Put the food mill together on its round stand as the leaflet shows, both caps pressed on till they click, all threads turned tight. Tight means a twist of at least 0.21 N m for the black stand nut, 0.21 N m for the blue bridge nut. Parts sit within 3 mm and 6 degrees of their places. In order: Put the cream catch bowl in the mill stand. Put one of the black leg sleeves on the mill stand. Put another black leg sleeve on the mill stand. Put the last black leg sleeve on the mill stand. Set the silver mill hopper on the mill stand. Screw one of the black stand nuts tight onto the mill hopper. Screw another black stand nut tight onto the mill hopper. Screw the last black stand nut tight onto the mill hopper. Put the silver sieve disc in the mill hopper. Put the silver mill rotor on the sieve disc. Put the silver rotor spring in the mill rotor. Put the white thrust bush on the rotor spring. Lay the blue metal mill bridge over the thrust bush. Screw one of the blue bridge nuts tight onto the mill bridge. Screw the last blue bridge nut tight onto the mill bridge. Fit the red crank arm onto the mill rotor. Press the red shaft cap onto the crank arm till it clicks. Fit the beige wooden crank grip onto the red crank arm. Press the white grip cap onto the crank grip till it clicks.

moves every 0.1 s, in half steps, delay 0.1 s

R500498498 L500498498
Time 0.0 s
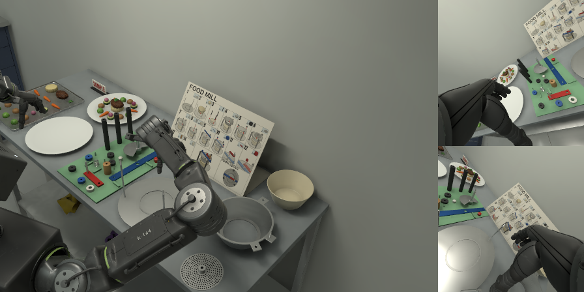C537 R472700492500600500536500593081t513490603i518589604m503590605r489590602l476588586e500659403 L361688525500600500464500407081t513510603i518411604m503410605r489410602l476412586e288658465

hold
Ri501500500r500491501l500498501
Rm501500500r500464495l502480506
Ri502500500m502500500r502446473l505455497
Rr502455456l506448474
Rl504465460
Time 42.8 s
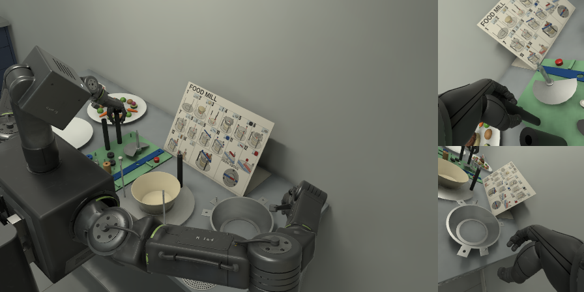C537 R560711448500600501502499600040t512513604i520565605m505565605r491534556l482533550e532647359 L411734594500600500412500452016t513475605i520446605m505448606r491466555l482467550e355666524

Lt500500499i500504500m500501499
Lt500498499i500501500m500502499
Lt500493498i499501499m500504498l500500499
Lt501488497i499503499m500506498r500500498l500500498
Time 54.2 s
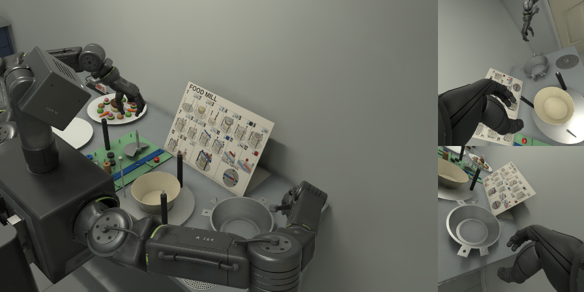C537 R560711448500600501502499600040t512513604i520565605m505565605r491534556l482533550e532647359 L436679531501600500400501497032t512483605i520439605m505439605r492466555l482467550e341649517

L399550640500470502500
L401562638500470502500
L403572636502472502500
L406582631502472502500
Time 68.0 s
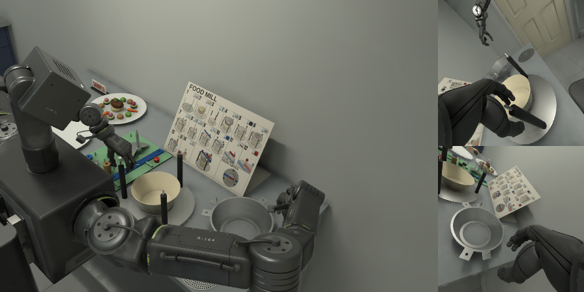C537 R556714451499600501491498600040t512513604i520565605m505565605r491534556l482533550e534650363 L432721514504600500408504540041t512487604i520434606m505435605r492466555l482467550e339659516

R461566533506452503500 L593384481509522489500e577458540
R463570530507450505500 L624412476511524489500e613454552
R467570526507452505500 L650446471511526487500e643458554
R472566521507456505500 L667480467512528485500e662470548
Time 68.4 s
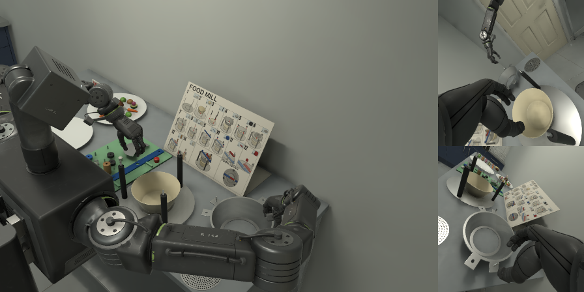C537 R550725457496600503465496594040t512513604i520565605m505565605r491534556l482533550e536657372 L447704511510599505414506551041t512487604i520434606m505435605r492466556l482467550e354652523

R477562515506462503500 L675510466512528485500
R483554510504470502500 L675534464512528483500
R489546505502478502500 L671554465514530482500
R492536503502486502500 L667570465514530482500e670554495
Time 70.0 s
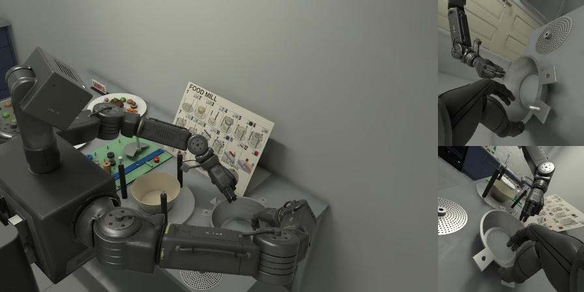C537 R546740460492600505443492582040t512513604i520565605m505565605r491534556l482533550e536666380 L520740499535593513446509584041t512487604i520434606m505435605r492466556l482467550e422680513

hold
hold
L496500498
hold
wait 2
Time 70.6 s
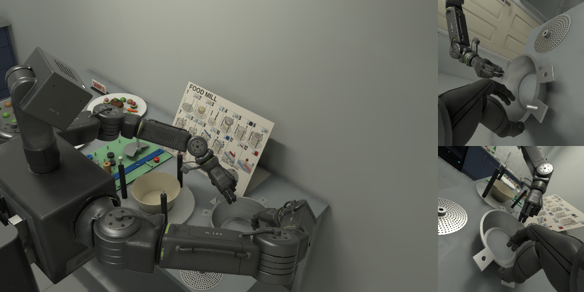C537 R546740460492600505443492582040t512513604i520565605m505565605r491534556l482533550e536666380 L520740499535592514446508584041t512487604i520434606m505435605r492466556l482467550e422680513

hold
R496496500 L494498501
hold
hold
L496498500
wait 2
R496504500 L496504498
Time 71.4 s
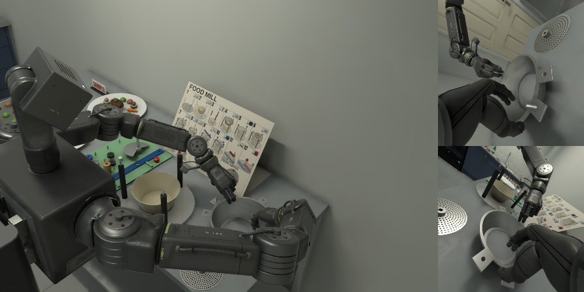C537 R546740460492600505443492582040t512513604i520565605m505565605r491534556l482533550e536666380 L520740499535592514446508584041t512487604i520434606m505435605r492466556l482467550e422680513

R496510500 L496510500
R496522500 L496522500
R496532500 L496532500500502498500
R496538500 L496536500
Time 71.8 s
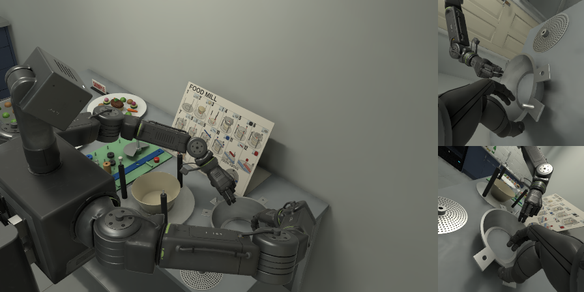C537 R546743460492600505443492582040t512513604i520565605m505565605r491534556l482533550e536667381 L520743499536592514446509584041t512487604i520434606m505435605r492466556l482467550e422683512

R496536500 L496536498
R496528500 L496526498
R496520500500500500500 L496518498
hold
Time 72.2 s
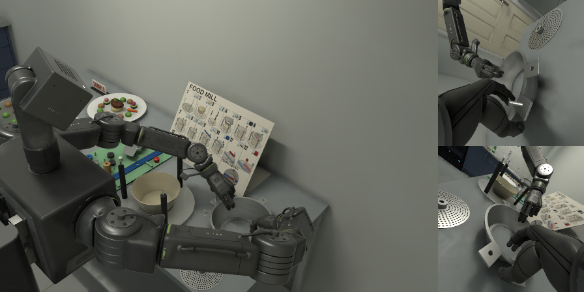C537 R546748460492600505443491582040t512513604i520565605m505565605r491534556l482533550e536670383 L520749499536592513446509584041t512487604i520434606m505435605r492466556l482467550e423686510

hold
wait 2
Rt500503500i500498500m500497500 Lt500497500i500503500m500503500
Rt500505500i500495500m500495500 Lt500495500i500505500m500505500
Li500505500m500505500
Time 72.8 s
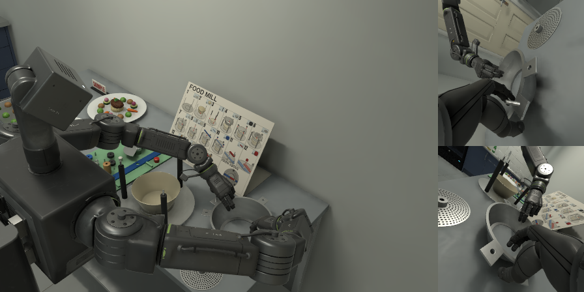C537 R546749460492600505443491582038t512514604i520565605m505564605r491534556l482533550e536671383 L520749499536592513446509584038t512486604i520435606m505436605r492466556l482467550e423687510

Rt500504500i500496500m500495500 Lt500496500i500506500m500505500
Rt500503500i500496500m500495500 Lt500496500i500506500m500505500
Rt500503500i500496500m500495500 Li500506500m500505500
Rt500503500i500496500m500495500 Lt500497500i500506500m500505500
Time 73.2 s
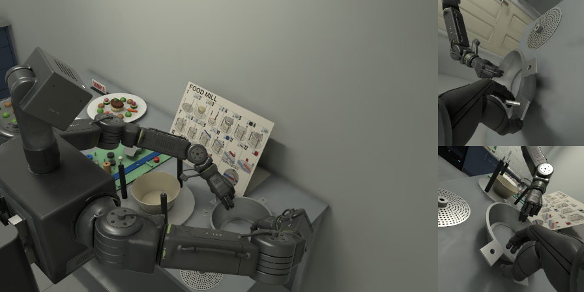C537 R546749460492600505443491582027t513519604i520559605m505558605r491534556l482533550e536671383 L520749499536592513446509584026t513481604i520443606m505442605r492466556l482467550e423687510

Rt500503500i500496500m500495500 Lt500497500i500506500m500505500
Rt500503500i500496500m500495500 Lt500496500i500506500m500505500
Rt500503500i500496500m500495500 Lt500496500i500506500m500505500
Rt500504500i500496500m500495500 Lt500496500i500506500m500505500
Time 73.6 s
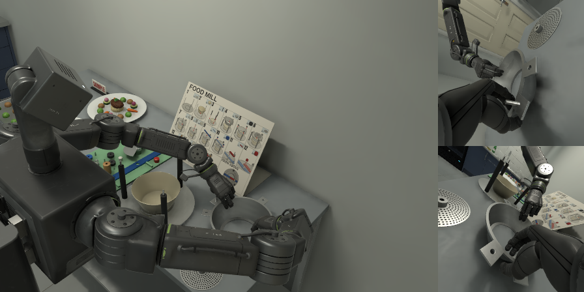C537 R546749460492600505443491582019t513522604i520554605m505552605r491534556l482533550e536671383 L520749499536592513446509584016t513478604i520450606m505448605r492466556l482467550e423687510

Rt500504500i500496500m500495500 Lt500496500i500506500m500505500
Rt500504500i500496500m500495500 Lt500496500i500501499m500505500
Rt500504500i500496500m500499500 L496500500t500496500m500506500
Rt500504500i500496500 Lt500496500
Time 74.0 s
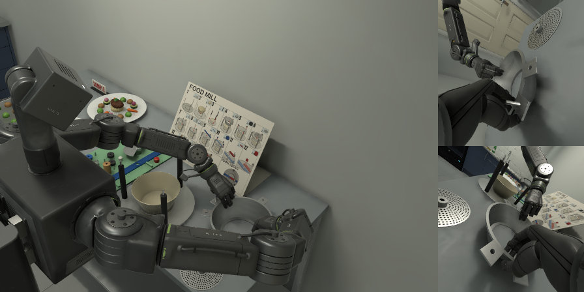C537 R546749460492600505443491582011t513526604i520550605m505548606r491534556l482533550e536671383 L520749499536592513446509584008t513474604i520453606m505453606r492466556l482467550e423687510

Rt500504500i500496500m500501499 Lt500496500m500501499
Rt500504500i500495500 Lt500496500m500500499
Rt500504500i500499500 Lt500495500
Rt500504500i500501500 Lt500495500
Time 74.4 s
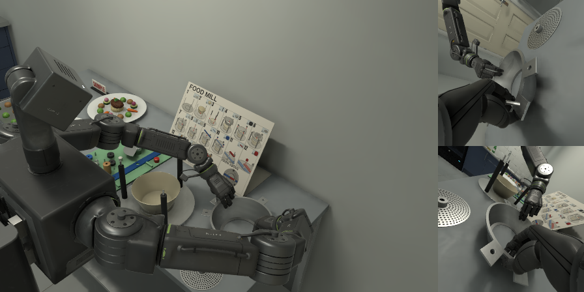C537 R546749460492600505443491582004t513531604i520546606m505549605r491534556l482533550e536671383 L520749499536592513447509584004t513469605i520452605m505454606r492466556l482467550e423687510

Rt500501500i500498499 Lt501490496i499505498m500506497
Rt502521490i497487495m499490495r500500499l500500499 Lt504470483i497517493m499517490r500500498l500500498
Rt506538474i494476488m499480488r500500497l501500498 Lt508456463i495526485m497525481l501500498
R496496498t510546458i492470481m498475482 L496496498t509454458i493527483m497527479r500500497
